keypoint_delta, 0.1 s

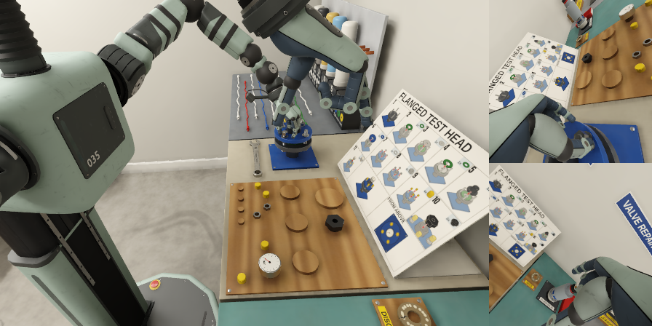R 79 146 277, -1 100 0, 99 1 -12, 61, tips 13 -11 103, 13 89 104, 5 37 62, -9 34 56. L 114 452 768, 0 100 0, -71 0 70, 23, tips 18 -14 105, 13 -61 105, 6 -37 62, -8 -34 55. Base. Camera 573, -4 59 81, 100 6 0

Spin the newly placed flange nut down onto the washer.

R501500501504501499495501500t500500500i500499501m500500500r500500500 L506500520505501497498500503t494495499i500500500m500500500r500500500 B500500500
